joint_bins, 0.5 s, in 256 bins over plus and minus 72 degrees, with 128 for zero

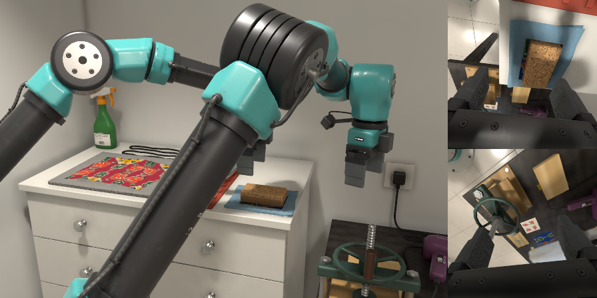R joints 1 29 82 -21 71 -77, 649 -395 148, -1 0 -100, 99 -12 -1, 94. L joints -38 52 69 -17 73 145, 649 -125 120, 0 0 -100, 98 19 0, 90. Camera -234 -588 485, 81 50 -31, 52 -85 -1

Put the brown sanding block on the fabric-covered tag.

128 128 128 128 128 128 255 122 104 155 129 127 134 255
